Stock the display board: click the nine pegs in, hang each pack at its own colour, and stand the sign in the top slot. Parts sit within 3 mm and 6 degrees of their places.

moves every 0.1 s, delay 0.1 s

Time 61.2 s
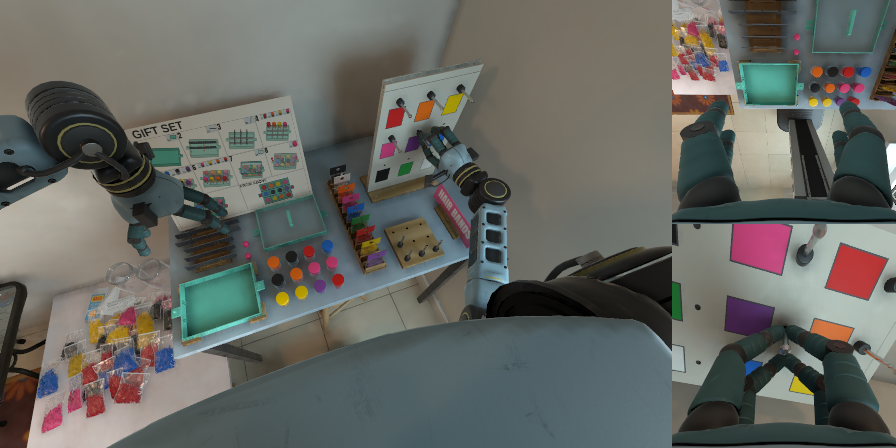C560 R565623389457501590476403490000t519494630i519509631m481506630r481496630e566617267 L438603310500600500595500531112t519566631i519434631m481434631r481566631e385550255

R497500508i499470480
R496500510
R494500513
R494500515
Ri500470482
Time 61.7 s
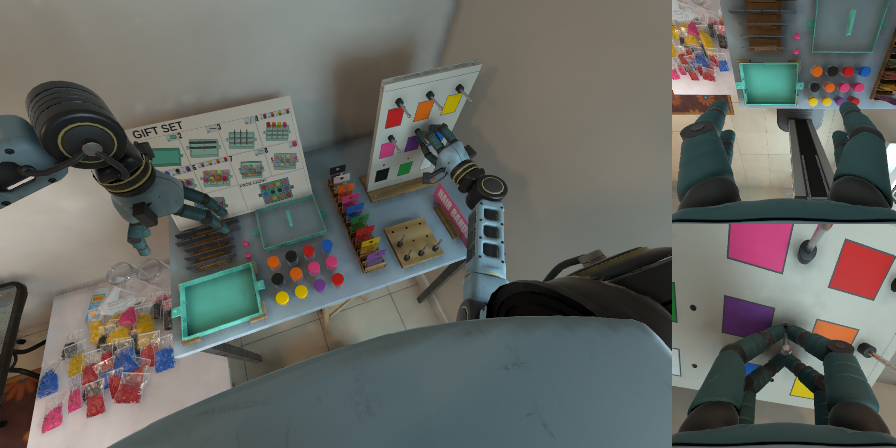C560 R564624393457501590477403490000t519494630i519509630m481506630r481496630e565617270 L438603311500600500595500531112t519566631i519434631m481434631r481566631e385550256

R496500511
R497500505
R499499500
R500499497
R500499495
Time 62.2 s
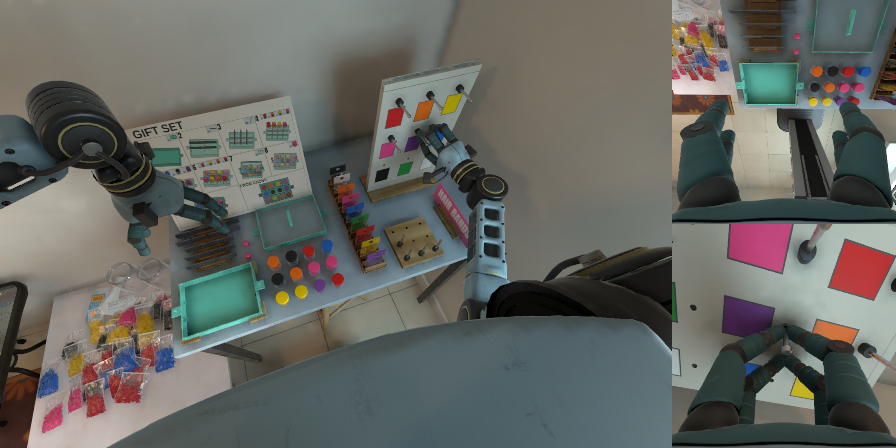C560 R564623392456501590476403490000t519494630i519509630m481506630r481496630e566617270 L438603311500600500595500531112t519566631i519434631m481434631r481566631e385550256

R500499495
hold
hold
R500498498
hold
hold
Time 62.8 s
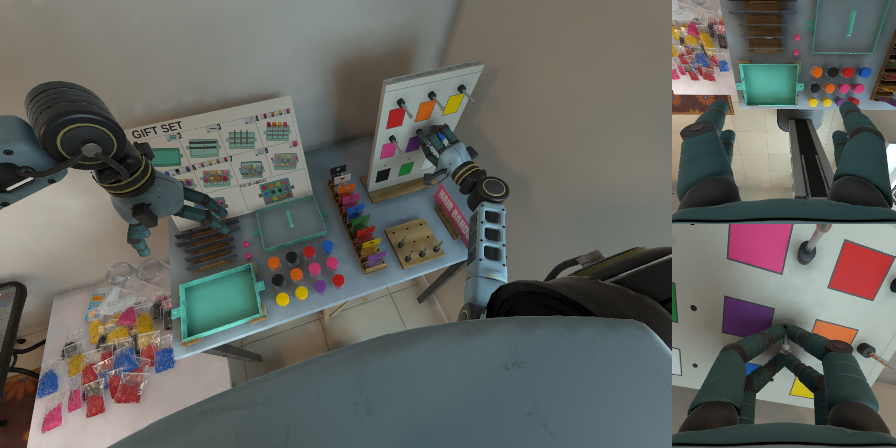C560 R564623390457501590476403490000t519494631i519509631m481506630r481496630e566617267 L438603310500600500595500531112t519566631i519434631m481434631r481566631e385550254

hold
Rt500518490i500475485m500475485r500525484
R501499497t500508497i500489495m500489495r500511495
R501499496t500499500i500501500m500501500r500499500
Rt500497500i500503500m500504500r500496500
Rt500495500i500504500m500506500r500494500
Rt500492500i500508500m500508500r500490500
Ri500505500m500507500
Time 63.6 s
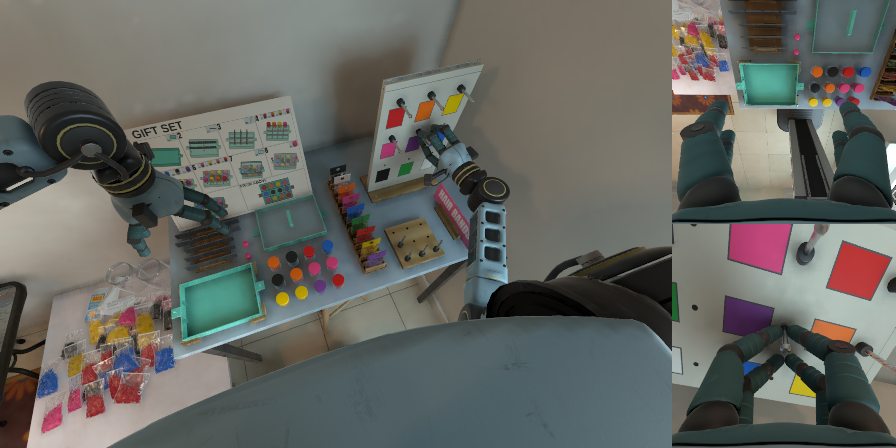C560 R564623390457501590476403490005t519490631i519512631m481509631r481492631e566617267 L438603310500600500595500531112t519566631i519434631m481434631r481566631e385550254

Rt500496500i500502500
hold
R501500497r500499500
R502499493
R505499485500500499500
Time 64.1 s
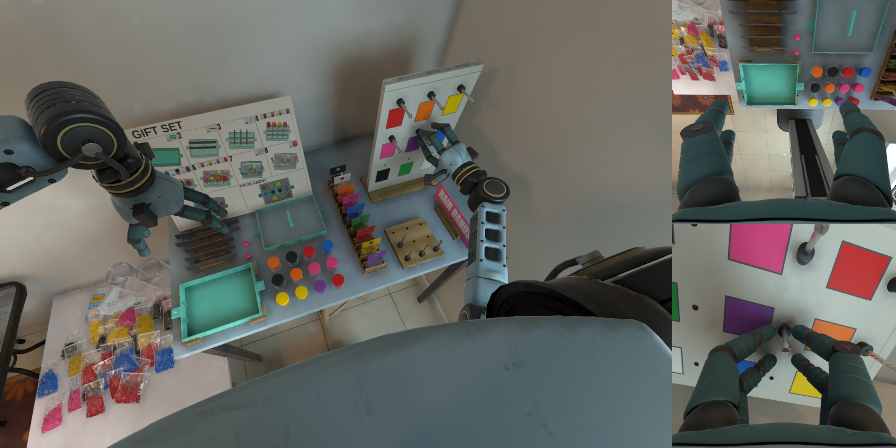C560 R564623390457501590476403490016t519484631i519516631m481516631r481484631e566617267 L438603310500600500595500531112t519566631i519434631m481434631r481566631e385550255

R507500476499499498500
R507502469495495494500
R505505464490491490500
R501509464485487484500
R496513465480483478500
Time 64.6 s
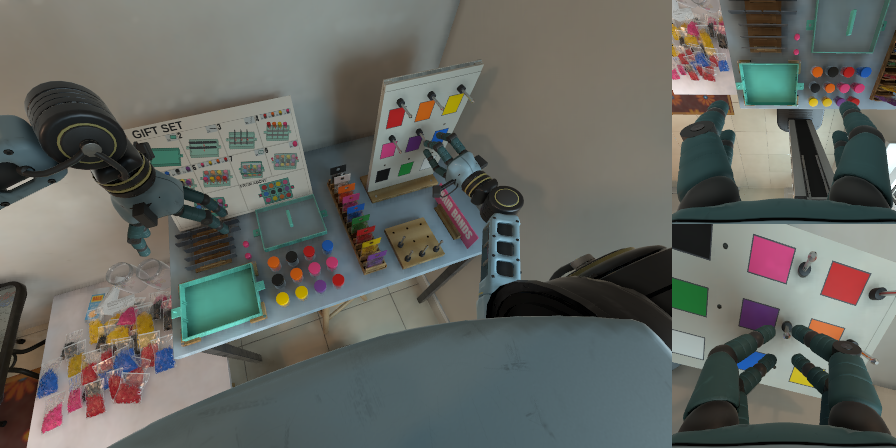C560 R567624380454509588471405494016t519484631i519516631m481516631r481483631e570617258 L438603310500600500595500531112t519566631i519434631m481434631r481566631e385550255

R491517467478481474500
R487520468476481472500
R485523468476482471500
R484524467475484470500
R483526466475486470500e527485518
